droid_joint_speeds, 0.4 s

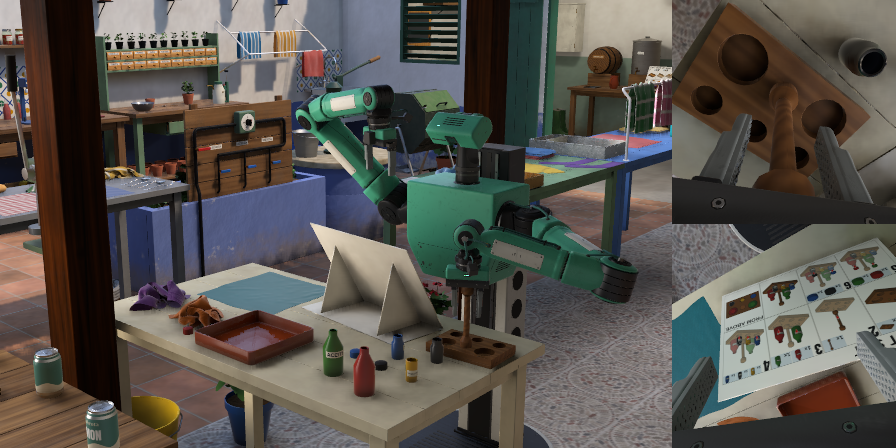R joints 154 39 -98 114 -29 100 -86, 305 -134 442, -4 0 -100, 30 96 -1, 110. L joints 78 62 -66 131 94 -104 -80, 426 267 123, 0 0 -100, 51 -86 0, 50. Torso joints 520. Base. Camera 2233 1486 887, -71 -66 -24, -68 73 -1

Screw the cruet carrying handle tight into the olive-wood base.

[0.00, 0.00, 0.00, 0.00, 0.00, 0.00, 0.00, 0.00, 0.01, -0.01, 0.00, 0.00, 0.01, -0.02, -0.03, 0.54, 0.001, 0.000, 0.000, 0.000]
